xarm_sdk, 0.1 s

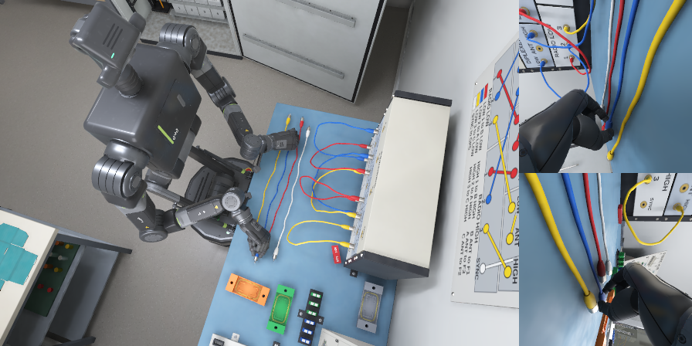R 360 -285 12, 3 -77 -64, 100 -1 5, 2, tips 14 36 124, 16 60 125, 6 45 63, -10 42 56, -22 42 51. L 361 190 12, 3 77 -64, -100 0 -5, 2, tips 14 -34 124, 16 -58 125, 7 -45 63, -10 -42 56, -22 -41 51. Base. Camera 529 -346 1150, -21 29 -93, 95 29 -12
right.set_servo_cartesian([360.3, -284.9, 11.7, 175.1, 50.0, 85.9])
right.set_gripper_position(14)
right.move_thumb(13.6, 36.0, 124.1)
right.move_index(15.9, 59.8, 125.4)
right.move_middle(6.3, 45.4, 62.6)
right.move_ring(-10.2, 42.4, 56.1)
right.move_little(-22.0, 42.1, 51.0)
left.set_servo_cartesian([360.9, 190.4, 11.7, -175.3, 50.0, -86.4])
left.set_gripper_position(18)
left.move_thumb(13.6, -34.2, 124.0)
left.move_index(15.8, -58.0, 125.2)
left.move_middle(6.8, -44.6, 62.5)
left.move_ring(-10.4, -42.1, 56.1)
left.move_little(-21.9, -41.5, 51.2)
base.move(0.0, 0.0, 0.0)

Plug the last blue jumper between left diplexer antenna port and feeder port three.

right.set_servo_cartesian([359.8, -285.2, 30.2, 175.4, 49.9, 86.1])
right.set_gripper_position(0)
right.move_thumb(16.3, 50.0, 119.1)
right.move_index(18.6, 43.9, 119.4)
right.move_middle(6.3, 45.5, 62.5)
right.move_ring(-10.6, 42.4, 55.8)
right.move_little(-21.6, 42.2, 51.2)
left.set_servo_cartesian([360.5, 190.1, 30.3, -175.4, 49.9, -86.5])
left.set_gripper_position(0)
left.move_thumb(15.6, -46.2, 120.0)
left.move_index(17.8, -46.0, 121.2)
left.move_middle(6.8, -44.6, 62.4)
left.move_ring(-10.4, -42.8, 55.4)
left.move_little(-21.7, -42.1, 51.3)
base.move(-0.1, 0.0, 0.0)
